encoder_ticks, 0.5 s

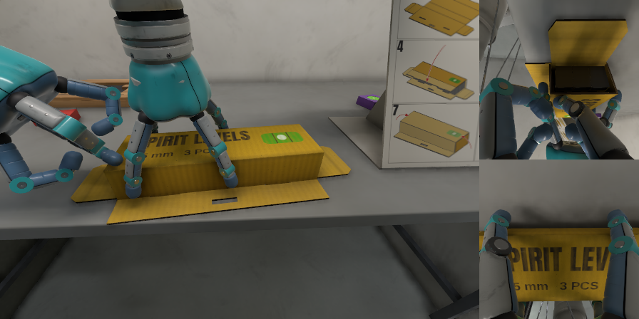R joints 93 30 -89 108 -98 76 66, 386 -40 33, 12 -4 -99, -84 -53 -8, 126, tips 0 -79 120, 79 0 120, 0 79 120, -79 0 120. L joints 69 50 -71 114 -82 52 101, 373 43 58, -13 -61 -78, 82 38 -44, 5, tips 0 -2 122, 19 0 91, 0 -20 91, -19 0 91. Torso joints 378. Base. Head -21 36. Camera 159 -31 183, 75 -29 -59, -36 -93 0
3110,2389,1030,3279,935,2916,2802,126,0,-79,120,79,0,120,0,79,120,-79,0,120,2832,2620,1245,3346,1111,2643,3202,5,0,-2,122,19,0,91,0,-20,91,-19,0,91,378,0,0,2048,1808,2463

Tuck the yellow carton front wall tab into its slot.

3100,2421,1030,3307,937,2910,2795,126,0,-79,120,80,0,120,0,79,119,-80,0,120,2851,2636,1271,3328,1157,2701,3050,20,0,13,128,19,0,91,0,-20,91,-20,0,91,377,0,0,2048,1808,2463
